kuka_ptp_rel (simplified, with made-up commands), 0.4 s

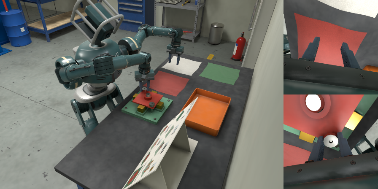R joints 116 -13 -98 96 -66 75 135, 270 145 86, 1 0 -100, -52 -86 0, 31. L joints 84 126 -71 123 -75 99 -72, 182 506 112, 3 -7 -100, 94 34 0, 50. Torso joints 315. Base. Camera 1071 -571 819, -61 53 -58, 66 75 -1

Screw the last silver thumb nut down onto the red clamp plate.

R: PTP_REL {A1 0.02, A2 -0.03, A3 -0.01, A4 0.02, A5 0.00, A6 0.00, A7 0.25}
R: GRIP(45.9)
